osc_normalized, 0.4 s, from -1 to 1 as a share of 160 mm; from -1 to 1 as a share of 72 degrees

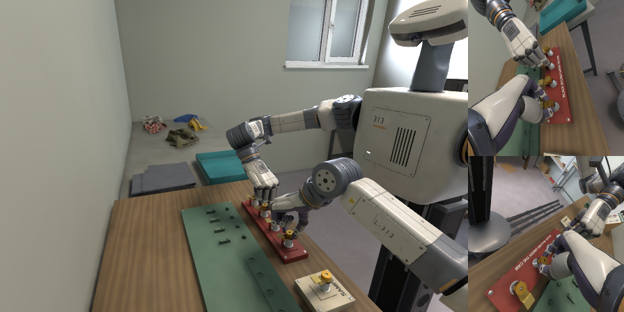R 429 -132 63, 0 -1 -100, -33 95 -1, 5, tips 14 32 124, 15 61 125, 7 44 72, -10 40 63, -21 40 57. L 430 8 63, 0 1 -100, -33 94 1, 5, tips 16 -33 124, 15 -62 125, 6 -43 72, -10 -40 64, -21 -39 58. Base. Camera 740 439 457, -32 -88 -35, -94 34 0

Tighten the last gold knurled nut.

[0.002, -0.003, -0.001, 0.001, -0.002, -0.598, 1.00, 0.000, 0.000, 0.000, 0.000, 0.000, 0.000, 0.001, 0.002, -0.024, 0.001, -0.001, -0.023, -0.001, -0.001, -0.013, -0.001, 0.004, 0.003, 0.008, -0.002, -0.593, 1.00, 0.000, 0.000, 0.000, 0.000, 0.000, 0.000, 0.000, -0.001, -0.016, 0.000, 0.000, -0.011, 0.006, 0.000, -0.020, 0.000, 0.000, 0.000]
